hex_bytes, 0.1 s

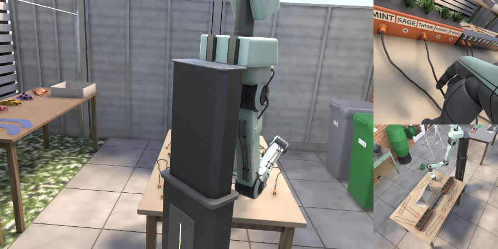R 369 749 1422, 1 99 -17, -74 12 66, 45, tips 18 12 147, 19 100 148, 8 52 89, -13 48 79. Base. Camera 803, 1 30 96, 100 -5 0

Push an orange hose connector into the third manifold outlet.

7F48047F28008008009CA80D8077F98007FF7E0800800800800800800800800800
